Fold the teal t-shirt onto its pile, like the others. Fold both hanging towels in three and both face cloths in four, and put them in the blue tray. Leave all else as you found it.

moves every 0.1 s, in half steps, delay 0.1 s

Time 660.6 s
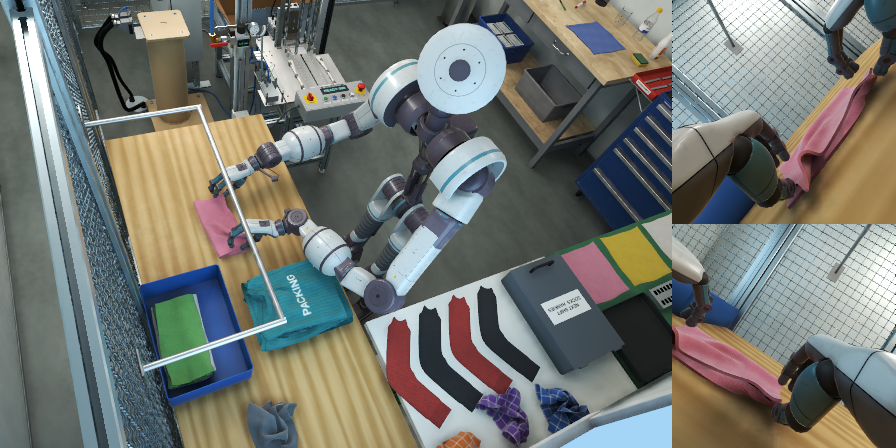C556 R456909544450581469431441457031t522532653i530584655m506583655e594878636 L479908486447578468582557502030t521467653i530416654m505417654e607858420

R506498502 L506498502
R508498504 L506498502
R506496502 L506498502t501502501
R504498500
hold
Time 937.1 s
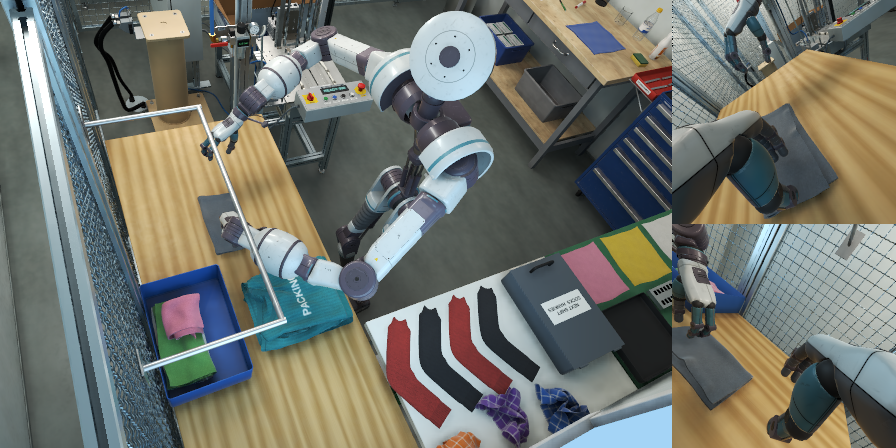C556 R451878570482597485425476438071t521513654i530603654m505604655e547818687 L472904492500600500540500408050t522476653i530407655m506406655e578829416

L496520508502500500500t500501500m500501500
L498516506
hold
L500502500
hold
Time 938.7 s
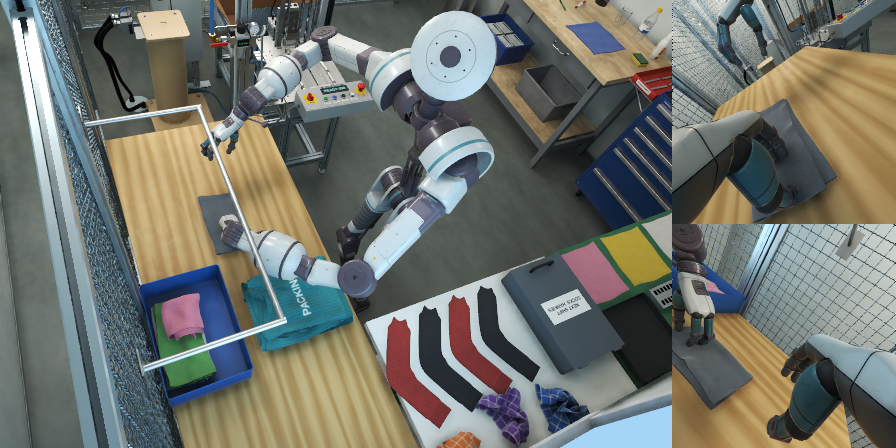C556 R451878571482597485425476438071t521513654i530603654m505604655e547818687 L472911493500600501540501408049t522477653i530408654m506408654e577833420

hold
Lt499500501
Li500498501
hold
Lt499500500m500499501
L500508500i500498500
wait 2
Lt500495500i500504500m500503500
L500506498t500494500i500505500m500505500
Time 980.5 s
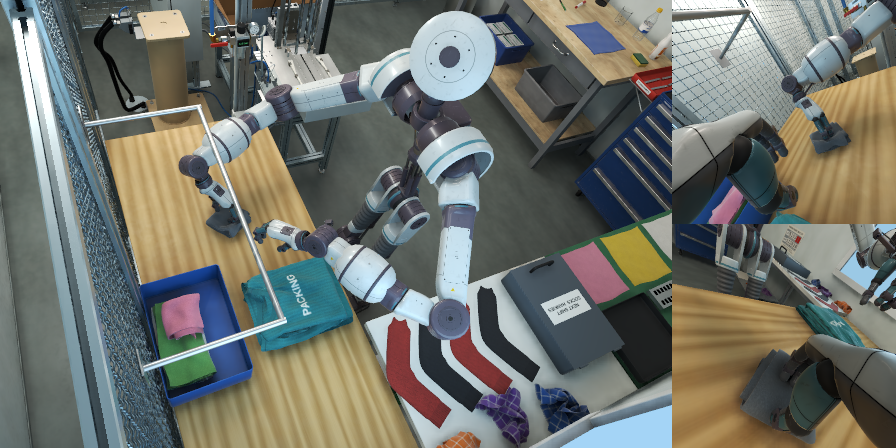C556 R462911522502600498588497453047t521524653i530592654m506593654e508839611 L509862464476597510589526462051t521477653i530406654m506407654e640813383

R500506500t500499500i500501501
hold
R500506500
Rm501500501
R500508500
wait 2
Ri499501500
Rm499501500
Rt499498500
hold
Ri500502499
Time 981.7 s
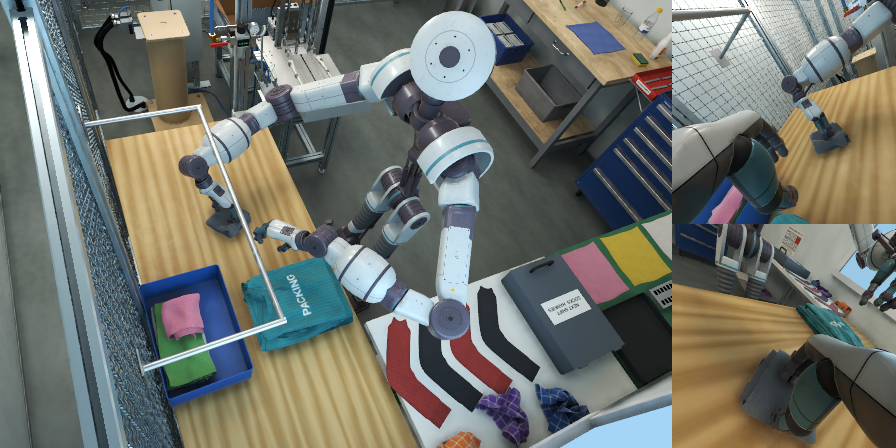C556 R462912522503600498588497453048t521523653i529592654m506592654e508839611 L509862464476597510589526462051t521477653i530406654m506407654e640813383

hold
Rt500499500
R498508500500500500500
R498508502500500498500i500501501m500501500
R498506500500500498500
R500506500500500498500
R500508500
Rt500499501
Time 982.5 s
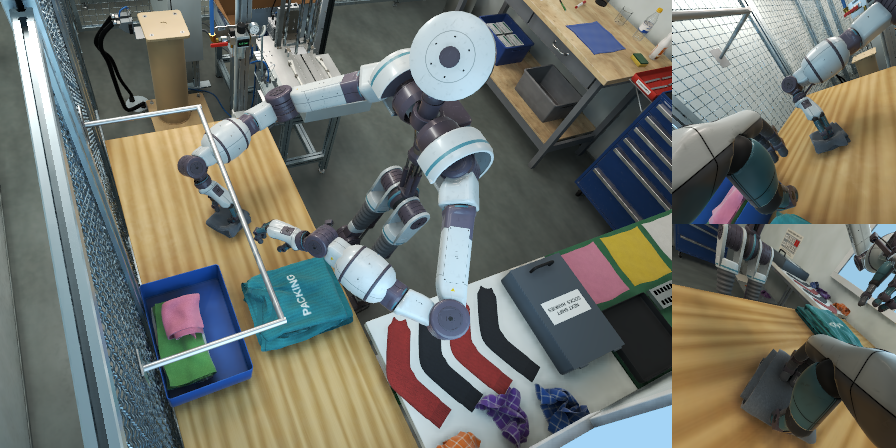C556 R462912522505600497588495453048t521524653i530592654m506593654e508839610 L509862464476597510589526462051t521477653i530406654m506407654e640813383

L500500500
Ri501501501
hold
Ri501501500
Rt500498500m500500501
Ri500501500
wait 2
Rt500504500i500497500m500496500
Rt500505500i500494500m500494500
Rt500505500
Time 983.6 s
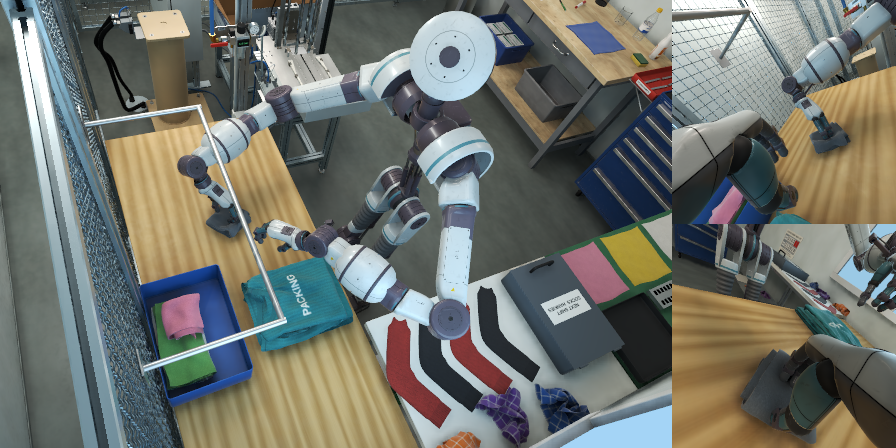C556 R462912522505600497588495453045t521525654i530591655m506591655e508839610 L509862464476597510589526462051t521477653i530406654m506407654e640813383

Rt500505500i500494500m500494500
Rt500505500i500493500m500494500
Rt500505500m500494500
Rt500506499i500493499m500494499
Rt500506499i500492499m500494499
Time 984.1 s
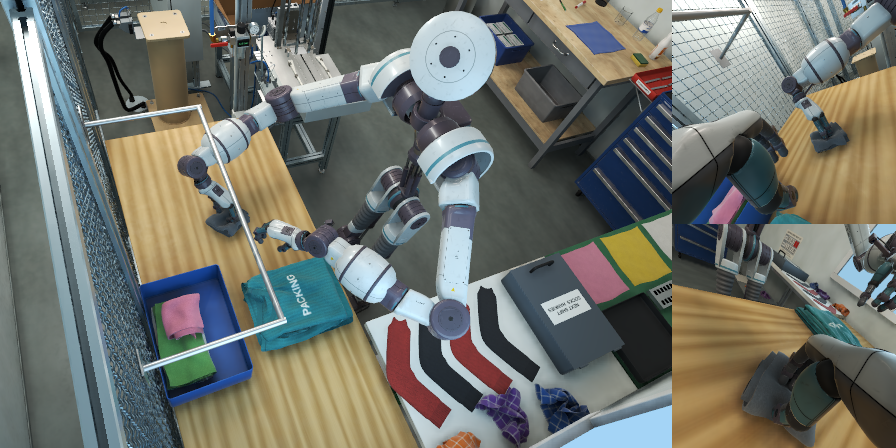C556 R462912522505600497588494453032t521531654i530584655m506584655e508839610 L509862464476597510589526462051t521477653i530406654m506407654e640813383

Rm500494499
Rt500504500i500494500m500495500
Rt500504500i500494500m500495500
Rt500505500i500493500m500495500
Rt500506499i500498499m500494499
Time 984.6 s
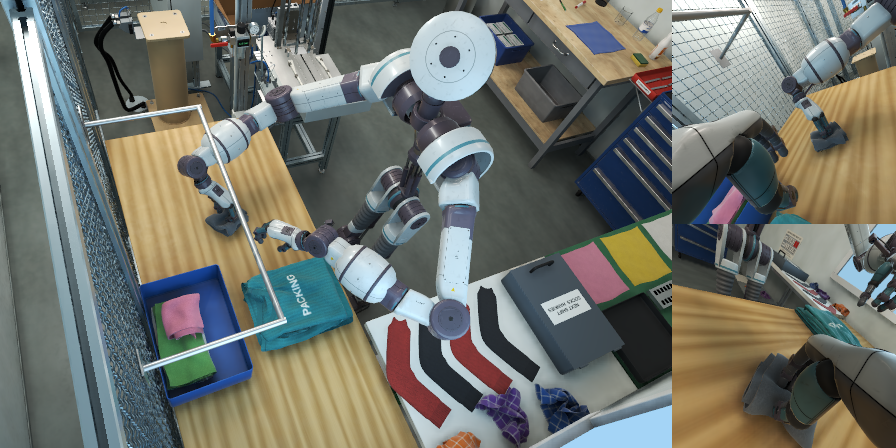C556 R462912522505600497588494453023t521535654i530578656m506579655e508839610 L510862464476597510589526462051t521477653i530406654m506407654e640813383

Rt500502499i500496499m500498499
Rt501510497i500491497m500496498
Rt501518495i500485496m500494497
Rt502523493i499483494m500492497
Ri499485495
hold
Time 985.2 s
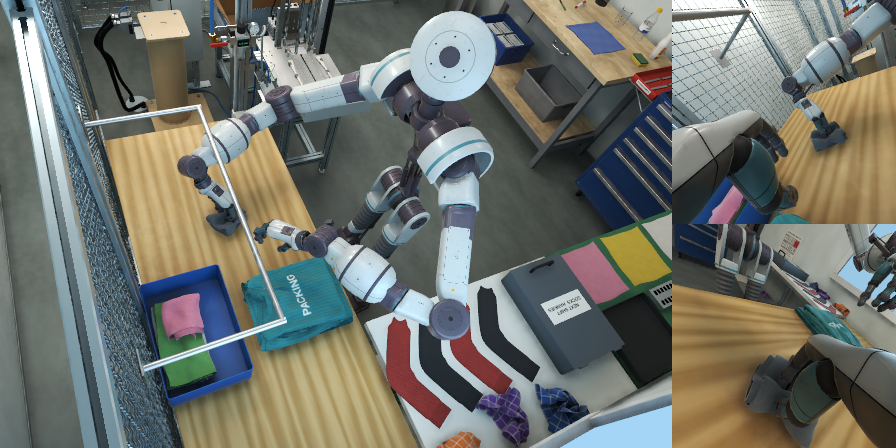C556 R462912522505600497588494453013t523541652i530573654m505576654e508839610 L509862464476597510589526462051t521477653i530406654m506407654e640813383

hold
hold
hold
Rm501494498
hold
hold
hold
hold
hold
hold
R500510502
hold
R500508502
Rm500494498
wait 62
R500496500 L498504500
R502490500
R502478500
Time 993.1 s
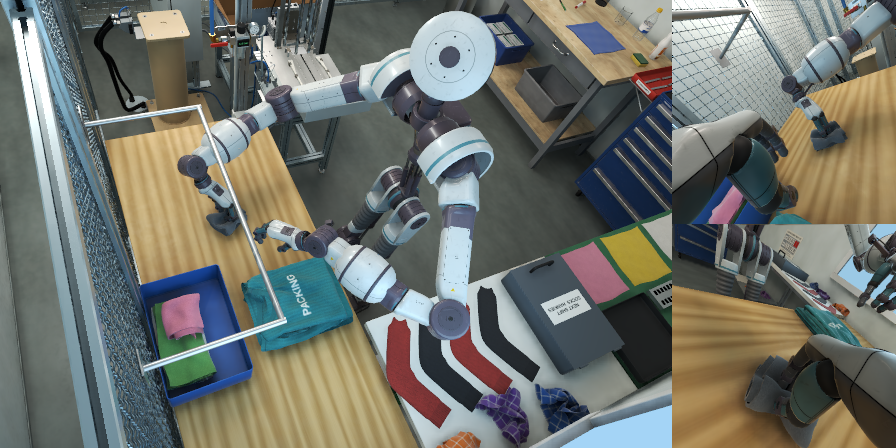C556 R462911522505600497588495453012t523541652i529572654m506575654e508839610 L509863464476597510589526462051t521477653i530406654m506407654e640813383

R504466500500502500500
R504456498
R504456498500502500500
R504458498500504498500 L502502500
R504458498
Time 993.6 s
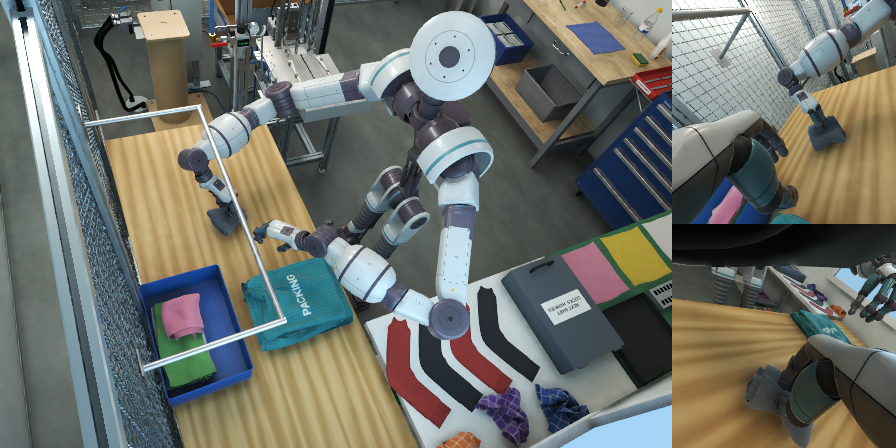C556 R463901521504600497587495452012t523541652i529572654m506575654e507837613 L509862464476597510589526462051t521477653i530406654m506407654e640813383

R504458498498504498500
R502456498498506498500
R504458498
R504458498500504496500e492484508
R504458498
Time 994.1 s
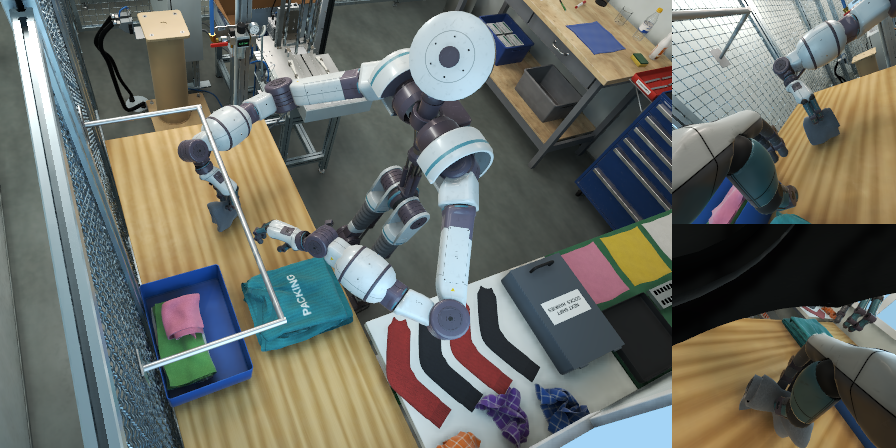C556 R464889521505600496585494448011t522542652i529572654m506575654e506834617 L509862464476597510589526462051t521477653i530406654m506407654e640813383

R504458498500502498500
R504458498498502498500
R502460498498504498500
R502466498
R504476498
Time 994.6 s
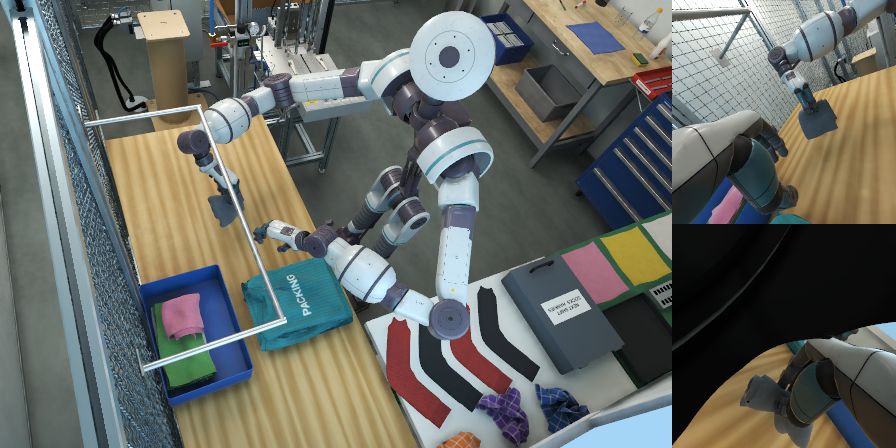C556 R465878520507600495584492446011t522542652i529572654m506575654e505831619 L509862464476597510589526462051t521477653i530406654m506407654e640813383

R502488500
hold
hold
hold
R500500500500502500500
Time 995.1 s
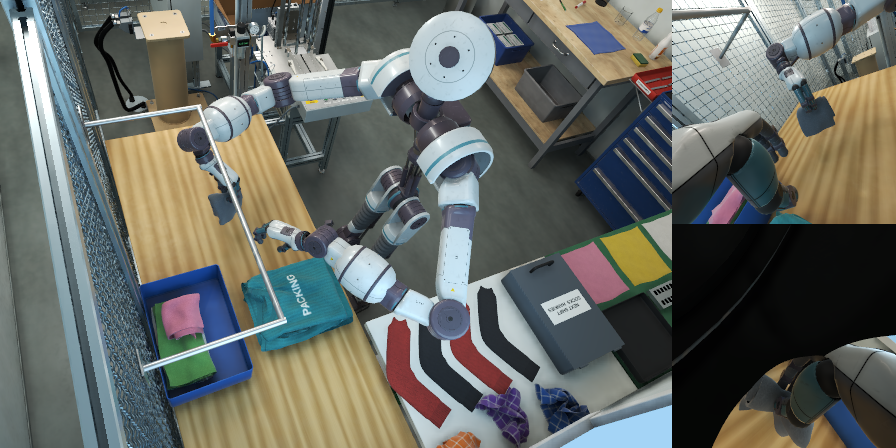C556 R465876520507600495584492446011t522542652i529572654m506575654e504830619 L509862464476597510589526462051t521477653i530406654m506407654e640813383

hold
hold
hold
hold
hold
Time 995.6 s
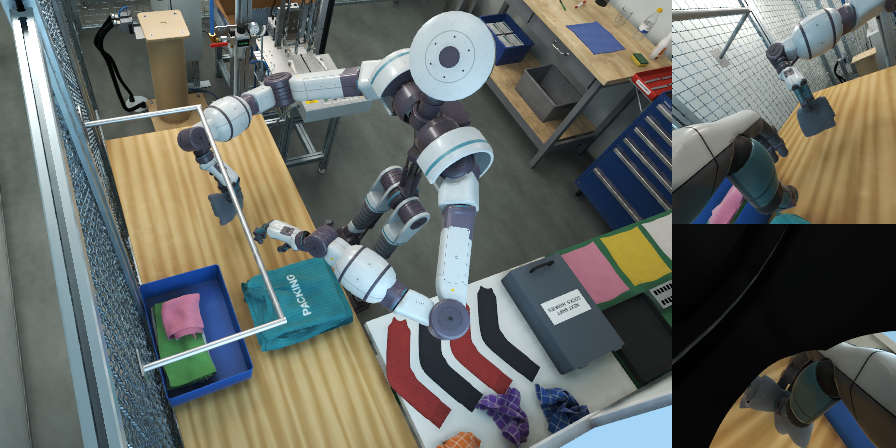C556 R465876520507600495583492445011t522542652i529572654m506575654e504830620 L509862464476597510589526462051t521477653i530406654m506407654e640813383

hold
hold
hold
hold
hold
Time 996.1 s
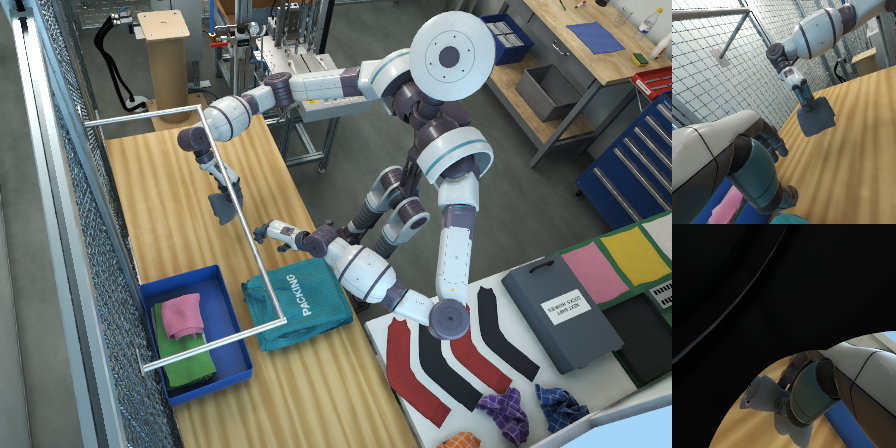C556 R465876520507600495583492445011t522542652i529572654m506575654e504830620 L509862464476597510589526462051t521477653i530406654m506407654e640813383

R500498498500506500500
R502496498500514498500
R502492498498522498500
R500488500498528498500
R500486500498532500500
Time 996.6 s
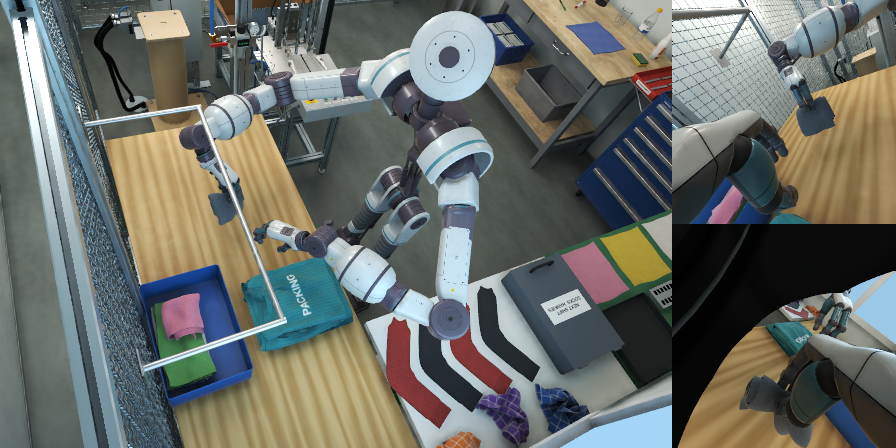C556 R465874519507600494576491436011t522542652i529572654m506575654e505831622 L509863464476597510589526462051t521477653i530406654m506407654e640813383

R502488498496532500500
R502490498496532498500e516502540
R502488498496532498500m500494497
R502490498498532500500
R502490498498532500500t503518495
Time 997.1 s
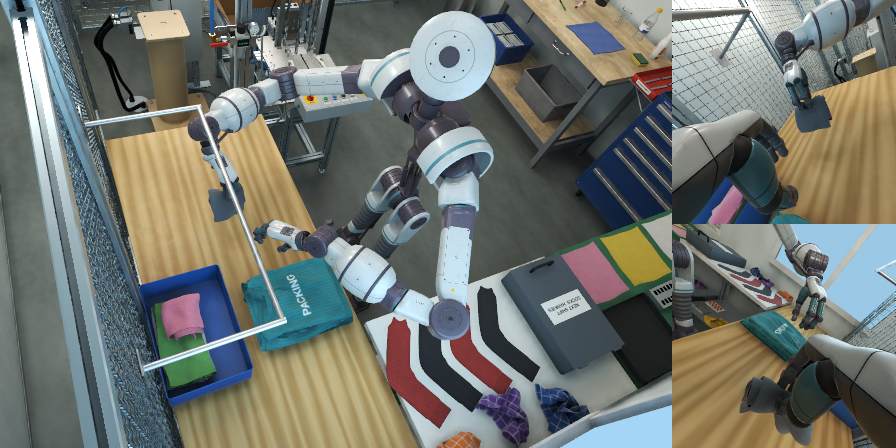C556 R466871519506599491554489416011t520542652i529572654m505575654e509831631 L509862464476597510589526462051t521477653i530406654m506407654e640813383

R502490498496530498500m501494498
R502490498496530498500
R502492496496532500500i500486495m501493497
R502490498496532500500t504518494m500492497
R502492498498532498500
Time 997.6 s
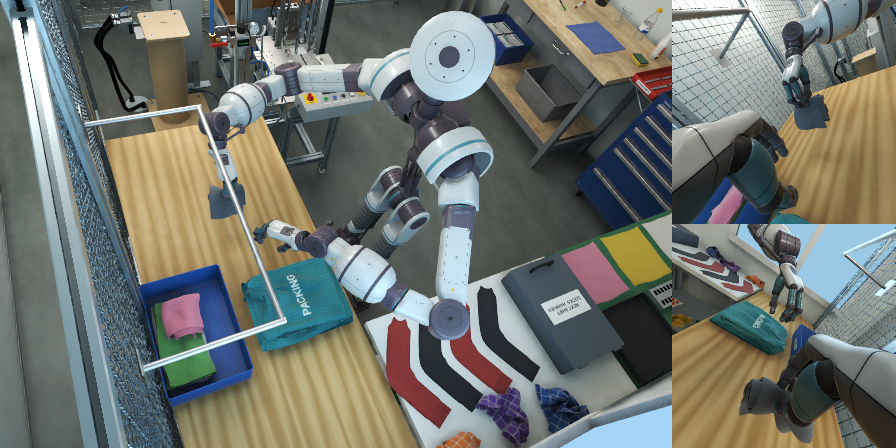C556 R466869518503599488528487405011t519542652i530572654m506575654e513832640 L509862464476597510589526462051t521477653i530406654m506407654e640813383

R502492498498532498500
R504494498496532500500
R504492498496532502500
R502492498496532502500
R502492498496532502500
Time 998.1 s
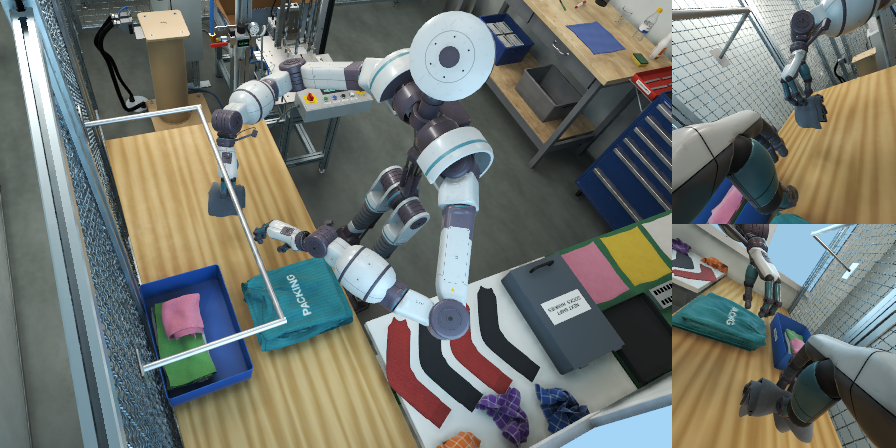C556 R466866517500599485499485401010t518542652i530571654m506575654e517832647 L509863464476597510589526462051t521477653i530406654m506407654e640813383

R502492496496530502500
R502494498498530502500
R502494498498532500500
R504494498498532500500
R504496496498532502500
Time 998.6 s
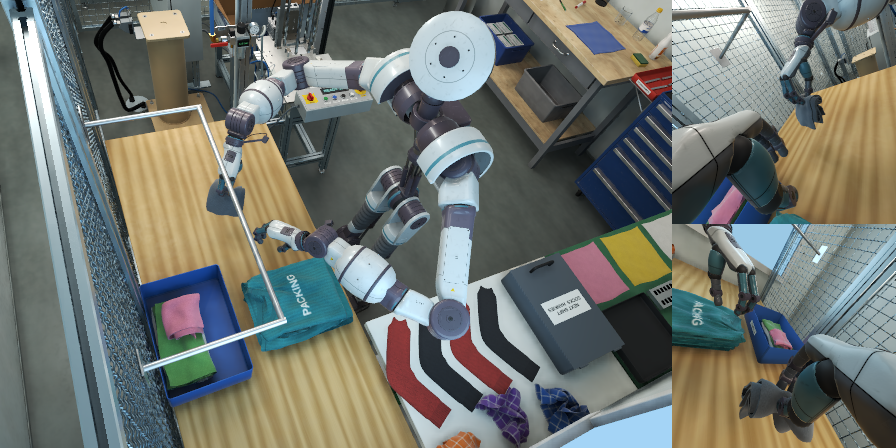C556 R467864516495598483471483406010t517543652i530571654m506575654e521833652 L509862464476597510589526462051t521477653i530406654m506407654e640813383

R504496496498532502500
R504494496498532502500
R502494496498532502500
R502494498498532502500e510520492
R502496498498530502500
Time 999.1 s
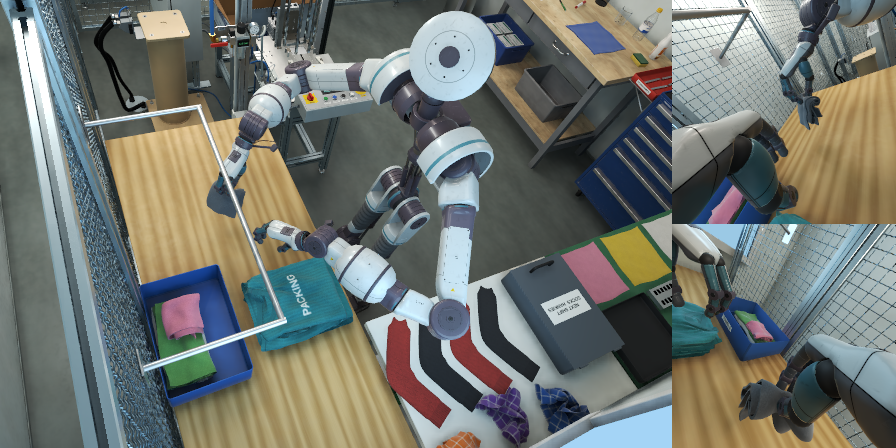C556 R467863515489598484445481419009t517543652i530570654m506575654e524838652 L509862464476597510589526462051t521477653i530406654m506407654e640813383

R502496496498524502500
R502500498500518502500
R502500500500510502500
R500500500
Rt507518494
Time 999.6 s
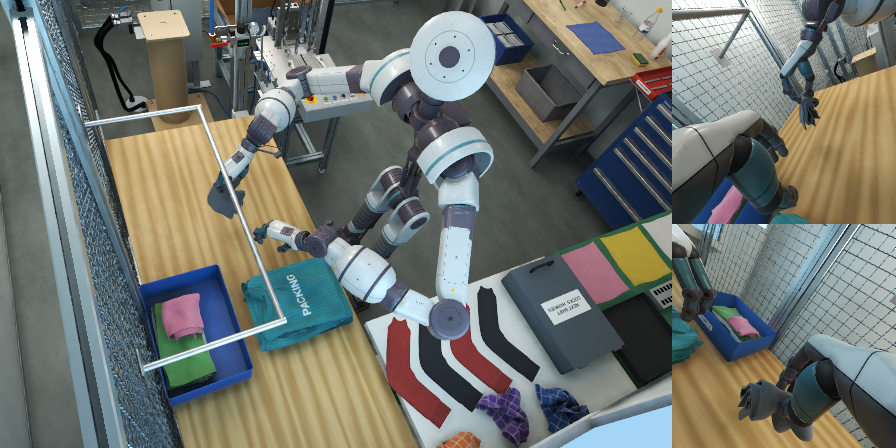C556 R467862515486598484433479429009t517543652i530570654m506575654e526842649 L509863464476597510589526462051t521477653i530406654m506407654e640813383

hold
hold
hold
hold
R500496498500502500500
